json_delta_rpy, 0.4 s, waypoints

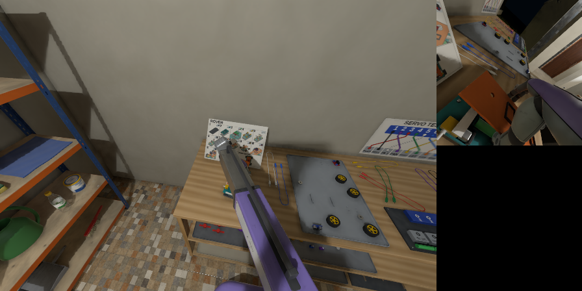R 683 163 920, -2 -1 -100, -24 -97 1, 72, tips 15 3 122, 24 89 122, 6 91 124, -8 30 70, -18 31 62. Base. Camera 40 186 1680, 75 13 -65, 17 -99 0

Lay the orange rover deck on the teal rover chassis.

{"arm": {"position": {"x": 0.8, "y": 0.5, "z": -11.3}, "rotation": {"roll": -6.7, "pitch": 5.5, "yaw": -0.8}, "grip": 0.60, "thumb": {"thumb_x": 0.3, "thumb_y": 2.2, "thumb_z": -0.1}, "index": {"index_x": -0.7, "index_y": -7.3, "index_z": 0.8}, "middle": {"middle_x": 0.0, "middle_y": 1.0, "middle_z": -0.7}, "ring": {"ring_x": 0.2, "ring_y": 0.1, "ring_z": -0.2}, "little": {"little_x": 0.6, "little_y": 0.2, "little_z": 1.2}}, "base": {"forward": -0.2, "left": 0.2, "turn_left": 0.0}}
